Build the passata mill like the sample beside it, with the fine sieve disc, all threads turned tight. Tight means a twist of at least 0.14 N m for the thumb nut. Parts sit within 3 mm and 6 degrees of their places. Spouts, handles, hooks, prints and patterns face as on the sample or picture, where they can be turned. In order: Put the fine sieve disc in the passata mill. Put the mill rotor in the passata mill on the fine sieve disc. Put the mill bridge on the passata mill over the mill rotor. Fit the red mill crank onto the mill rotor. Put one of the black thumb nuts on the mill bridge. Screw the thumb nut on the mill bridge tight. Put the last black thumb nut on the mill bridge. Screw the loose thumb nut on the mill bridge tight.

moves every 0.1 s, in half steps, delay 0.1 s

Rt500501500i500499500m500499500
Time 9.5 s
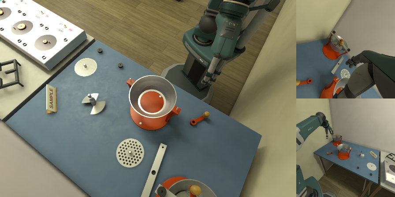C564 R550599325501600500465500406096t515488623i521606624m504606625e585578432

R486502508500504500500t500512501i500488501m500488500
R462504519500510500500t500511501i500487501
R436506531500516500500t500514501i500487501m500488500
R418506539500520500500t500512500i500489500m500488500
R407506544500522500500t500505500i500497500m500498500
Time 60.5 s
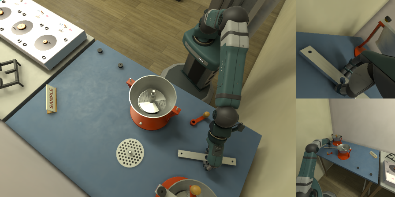C564 R568682268500600500486500401026t515523625i521564626m504564626e580605381

Rt502527491i499483494m500492497
Rt503526492
Ri499482494
hold
hold
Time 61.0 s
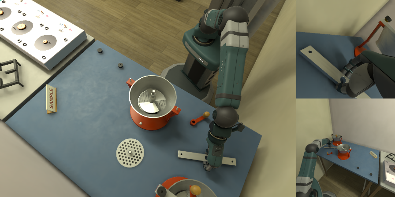C564 R568682268500600500486500401023t515526624i521564625m504565625e580605381

R499476502
R495450504
R481424512501500503500
R466414521502500504500
R451414531503498507500
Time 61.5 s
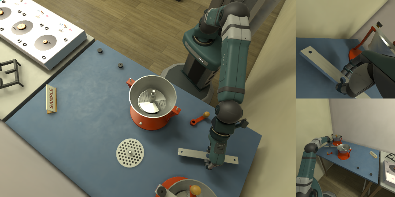C564 R565671269499600500486500401023t515526624i521564626m504565625e580603384

R441420539504498509500
R436426543505498508500
R433430544505500508500
R432434545503502507500
R430434549504506505500
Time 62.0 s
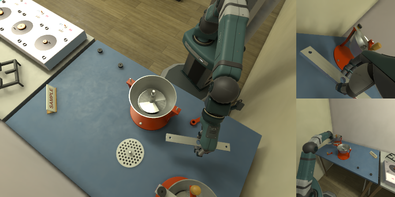C564 R549651280492600503486502401023t515526624i521564626m504565625e576596392

R430436553503510502500
R429440555502512501500
R430444560501516498500
R430446565499520497500
R429450569499524494500
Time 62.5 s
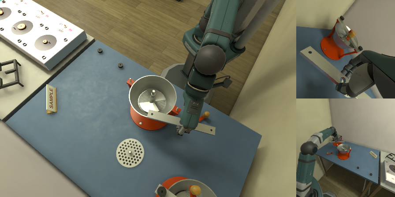C564 R532635294492599506475504403023t515526624i521564626m504565625e573590401

R431454575497526493500
R431460578494528494500
R432466580494530494500
R436480578494528494500
R444496569496524495500
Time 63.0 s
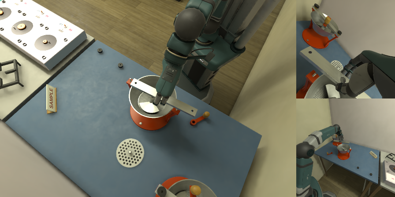C564 R515625313498600503452501412023t515526624i521564626m504565625e571584413

R463518545498516496500
R481534523498508499500
R492528509500502500500
R495510504
hold
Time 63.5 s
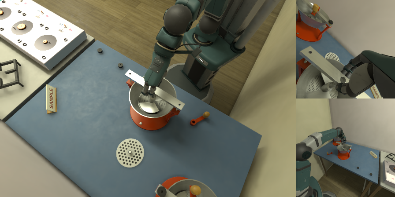C564 R508630322500600501443501418023t515526624i521564626m504565625e572582420

hold
R500508500499500502500
R502516501
R502518501499500502500
R500514500
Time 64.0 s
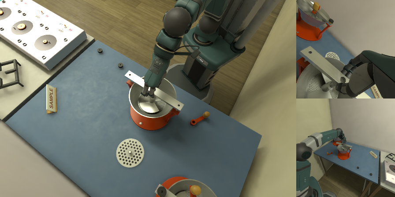C564 R508633322500600500443500418023t515526624i521564626m504565625e572582420

hold
hold
hold
R501504503499500502500
R501508503
R502508501
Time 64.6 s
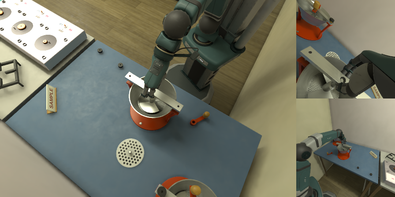C564 R508634322499600500444499417023t515526624i521564626m504565625e573582420

R500510500
R500512500
R502514501
R503514499
R503516499t502526491
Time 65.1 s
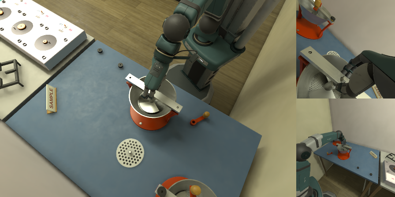C564 R508637322499600499444499417023t515526624i521564626m504565625e573582421

R500516500
R500512500
R500508500
hold
hold
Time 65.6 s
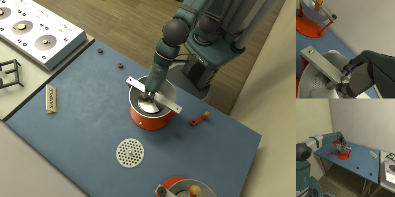C564 R509641322499600499444499417023t514526624i520564626m504565625e573582420

Rt502519495i500486496m501494498
Rt501507499i500495499m500498500
Rt500499500i500501500m500501500
Rt500497500i499503500m500503500
Rt500496500i500505500m500505500
Rt500495500i500508500m500506500
Rt501498500i501506500
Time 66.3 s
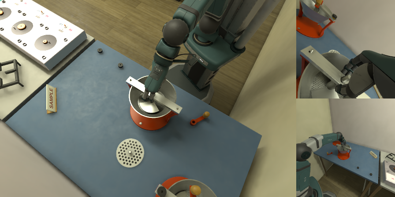C564 R509641322499600500444499417031t514522624i520568626m504569626e573582420

Ri500503500m500502500
Ri500500499
Rt500501500
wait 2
R500472500t500499500i500501500m500501500
R500442500500498500500
R509426496501496503500
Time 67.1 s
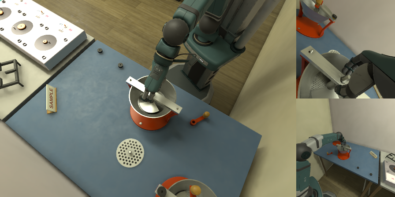C564 R509639322499600500444499417036t515521624i521572625m504572626e573582420

R523430489501492503500
R552456476500484504500
R579488464500474507500
R594514457500470507500
R598528455500470507500
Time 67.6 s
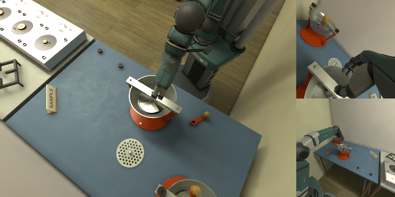C564 R518626317495600499454497411037t515521624i521573625m504573626e576581421

R598542459500472504500
R595554467499478502500
R587570476499484497500
R576580483500490496500
R565590490502496492500
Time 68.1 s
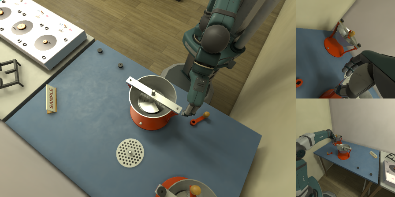C564 R542638308492600498474496403037t515521624i521573625m504573626e581580421

R559596496502500489500
R549600500502502489500
R539598501501502491500
R525586501501502494500
R512568500
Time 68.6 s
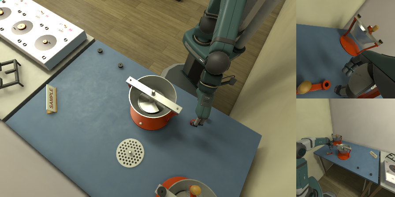C564 R556663307499600500475499403037t515521624i521573625m504573626e582582416

R504538500
hold
hold
R500498500
R500502500
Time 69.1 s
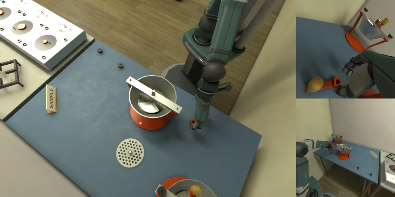C564 R557673307500600500475500403037t515521624i521573625m504573626e581583413

R498518499
R497534501
R497536501
R499528502
R500516500
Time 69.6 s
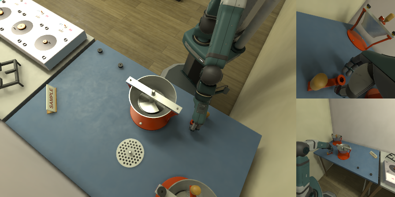C564 R557679307500600500474500403037t515521624i521573625m504573626e581584411

hold
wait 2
Rt500505500i500496500m500494500
hold
Rt500505500i500496500m500494500
Rt500504500i500496500m500494500
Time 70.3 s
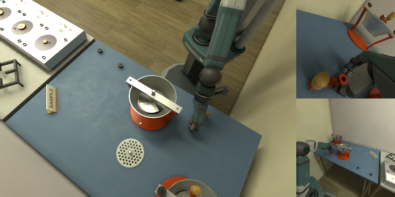C564 R557680307500600500474500403031t515524624i521570625m504569626e580584410

Rt500504500i500496500m500494500
Rt500504500i500496500m500494500
Rt500499500i500496500m500499499
Rt500499500i500496500
Rt500504499i500499500m500497499
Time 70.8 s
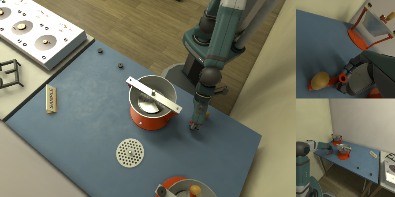C564 R557680307500600500474500403021t515527625i521565625m504562626e580584410

Rt501514497i500495499m501494499
Rt501515496i500495498
Rt501515496i500492497m500495498
Rt501515496m500494498
hold
hold
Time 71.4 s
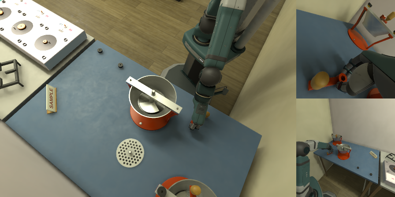C564 R557680307500600500475500403017t515530624i521564625m504560625e580584410

R499472502
R496442502
R490414508499500502500t502515495i499490497m501494497
R484400514498500503500
R479390520499498506500t502517494i499489496
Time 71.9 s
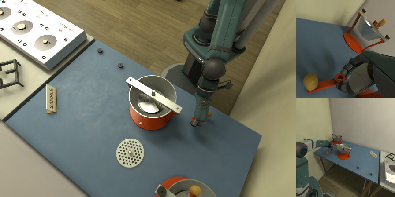C564 R556667308499600500475499403016t516530624i521564625m504559625e581582415

R472392523499500506500t501519494i499487496
R461398525500504504500t501520493
R451404526501508503500m500494497
R438410525500514500500
R423420523502520497500
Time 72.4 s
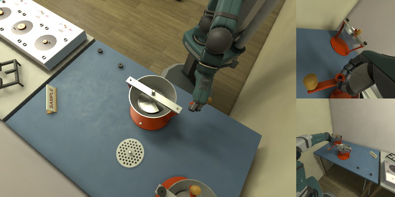C564 R546641314495600499471497404016t516531624i521564625m504559625e583579426

R412430521501526494500
R403438520502528492500
R398446522504530490500
R396456521502532489500
R402472518501530491500
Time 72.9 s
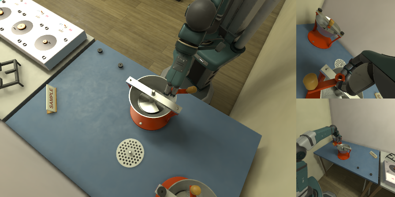C564 R522624319502600501449502414015t516531624i521564625m504559624e578580423

R417492517502524492500
R446520512501514494500
R475538506501506498500
R492530505500502500500i499486495m501495498
hold
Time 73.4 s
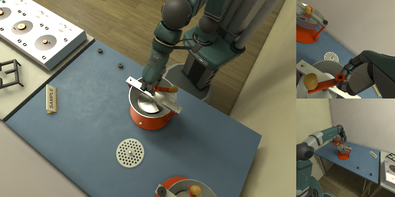C564 R508627322508600501437506423015t516531624i521564625m504559624e571583418

hold
hold
R505502496501500498500
R509508494505498496500
R509510494
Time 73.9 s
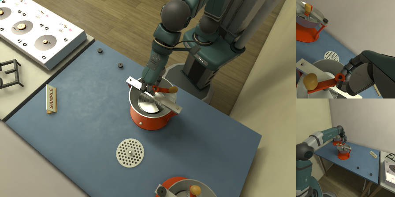C564 R508628322508600502436507423015t516531624i521564625m504559624e571583418

R505510496
hold
hold
hold
R502504501
R502506501
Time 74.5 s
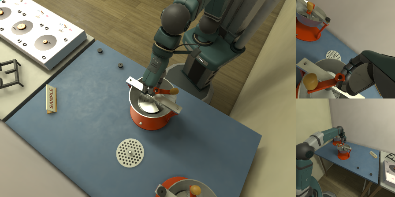C564 R509629321509600503437508423015t516531624i521564625m504559624e570583417

R499506502498504499500
R498504503495508497500
R497502505493512496500
R499502506489516495500
R500502504485520493500
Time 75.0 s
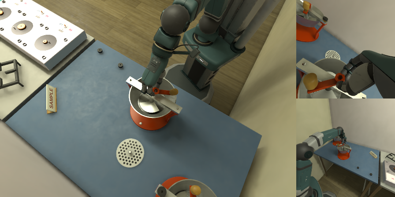C564 R509631322510599500433507426015t516531624i521564625m504559624e571583418

R500502504485520493500
R499502506485520493500
R499504506484522492500
R499504506484522492500
R499504506484522492500
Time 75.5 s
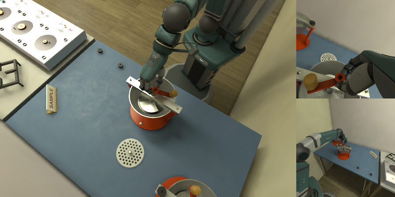C564 R508631323514598484421502439015t516531624i521564625m504559624e574581423

R499504506482522491500
R499506506483524490500
R499506506482524487500
R499506506482524487500
R499508506483524485500
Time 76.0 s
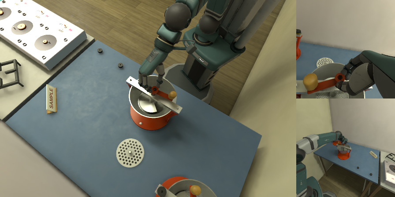C564 R508631324517592465410500457015t516531624i521564625m504559624e577579428

R499508506486522484500
R500510504492514490500
R500510500
R501510498
R501510498501500498500
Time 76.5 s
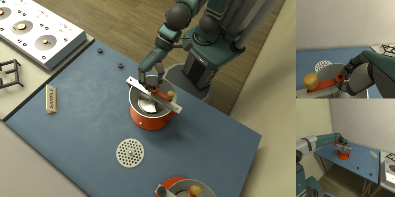C564 R508631325518586453405504471015t516531624i521564625m505559624e579578431

hold
hold
R501502498504494500500
R502496497510488504500
R502494492516478512500
R504494490520468517500t502518494i499485495m500495498
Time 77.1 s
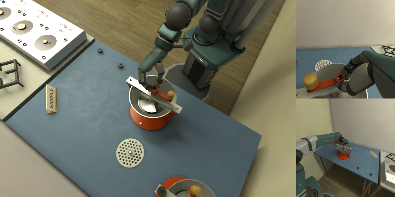C564 R508631325519588456405504468015t516531624i521564625m505559624e578579430

R504494490523464519500
R505496489525464517500
R505498489526462516500
R505498489525464513500
R502502492515478507500
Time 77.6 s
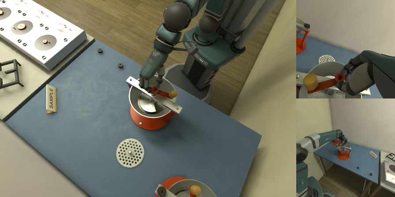C564 R508630323514597482420500440015t515531624i521564625m504559624e575580424

R502508497502496501500
R501506506488516493500
R500506507480528487500
R499506506485522491500
R499504502493508496500
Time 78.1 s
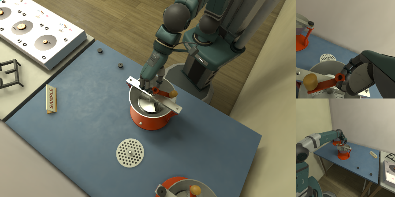C564 R508631323514597481419500441015t516531624i521564625m504559624e575580425

hold
hold
R501502503491510495500
R500504504485520491500
R499506506481524489500
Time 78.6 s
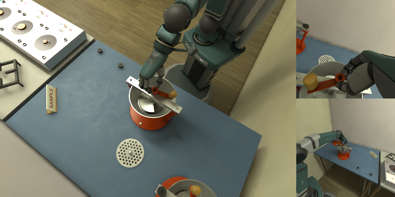C564 R508631323515596475416499446015t515531624i521564625m504559624e576580426

R499506506481526486500
R499506506482526484500
R499506506484524483500
R500508504490516489500
R499508502
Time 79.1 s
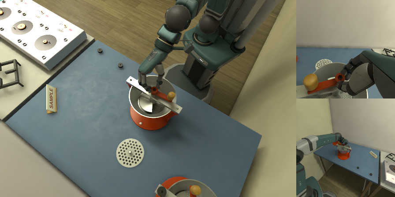C564 R508632324518588457406503466015t515531624i521564625m504559624e578579430

hold
hold
hold
R500508500
R500514500
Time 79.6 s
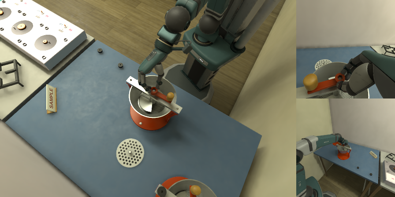C564 R508633325519587455405504469015t515531624i521564625m504559624e578578430

R500516500
R501514498
hold
hold
R500504500
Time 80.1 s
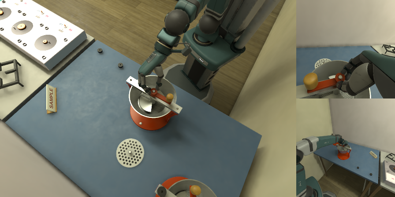C564 R508636325518587455405504469015t516531624i521564625m504559624e578579430

hold
R500506500t502514496i499488496m500497499
Rt501505499i500496499m500499500
Rt500499500i500501500m500501500
Rt499497500i500503500m500504500
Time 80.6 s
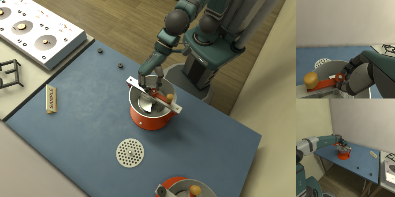C564 R508636325518587455405504469016t516531624i521565625m504558624e578579430

Rt499495500i500505500m500506500
Rt499494500i500507500m500510501
Ri500504500
R500498500i500501500m500506501
Ri500498500
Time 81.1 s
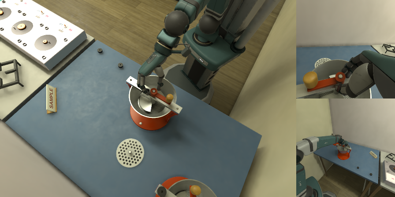C564 R508637325519587455405504469031t515524624i521572625m504568625e578579430

hold
Ri500499500
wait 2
R500474500t500494500i500506500m500506500
R500450496502498501500
R503444483507486507500
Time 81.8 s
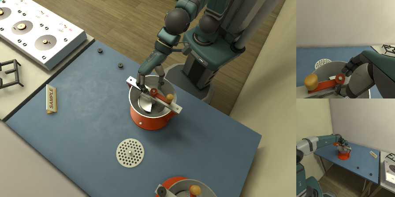C564 R508633324519587455405504469037t515521624i521573625m504573625e578579430

R503456464516474512500
R505476442525458520500
R510496426532444524500
R516510416534438528500
R519518415532436529500
